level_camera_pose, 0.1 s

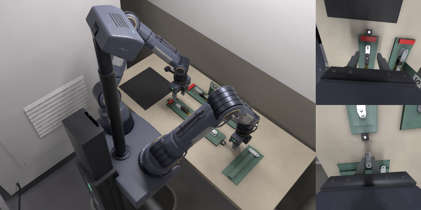R 392 1171 686, 0 100 0, 73 0 68, 17. L 125 1136 965, 0 100 1, 73 -1 68, 53. Base. Camera 1225, 1 78 62, 100 -1 0
R598793421500600500573500568017 L531784491500600501573499568053 B500500500

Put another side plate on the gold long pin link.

R588791432500600500573500568000 L521783502500600501573500568070
